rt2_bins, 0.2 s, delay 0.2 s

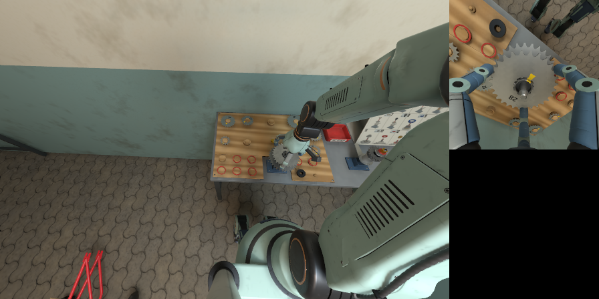R 326 -41 927, -1 0 -100, -8 100 0, 108, tips 0 -64 147, 54 31 147, -52 30 147. Base. Camera 36 212 1509, 46 2 -89, 4 -100 0

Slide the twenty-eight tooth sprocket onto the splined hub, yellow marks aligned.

0 128 128 126 128 128 128 86 128 128 128 128 128 128 128 129 129 128 128 128
